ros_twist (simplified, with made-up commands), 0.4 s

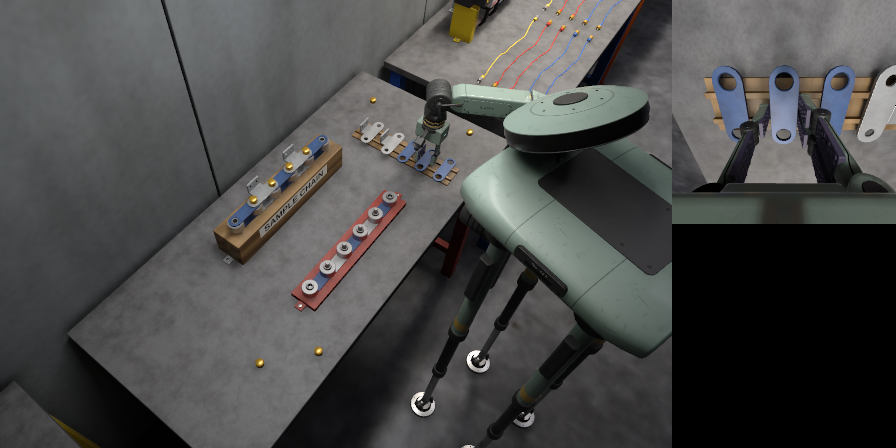R 554 -100 35, 0 0 -100, 95 30 0, 35. Base. Camera -203 782 1259, 47 -33 -81, -58 -82 0

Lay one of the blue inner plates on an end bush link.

twist: {linear: {x: -0.047, y: 0.153, z: 0.093}, angular: {x: 0.00, y: 0.00, z: 0.00}}
gripper: {position: 0.000}
cmd_vel: {linear: {x: 0.000, y: 0.000}, angular: {z: 0.000}}
